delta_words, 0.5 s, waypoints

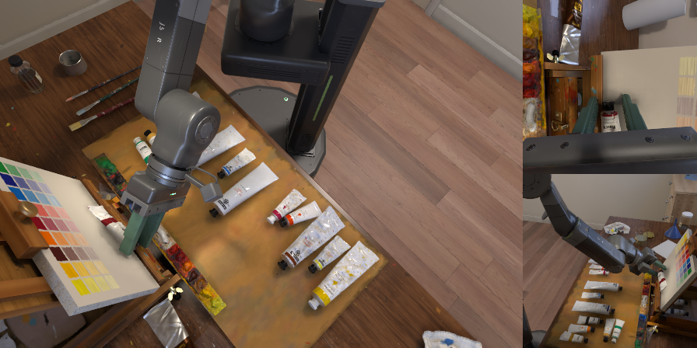R -158 571 130, -39 57 -73, -36 -82 -45, 34. Camera 743, 8 90 42, 100 -9 0

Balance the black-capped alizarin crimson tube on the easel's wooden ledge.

R right 16 up 23 away 30
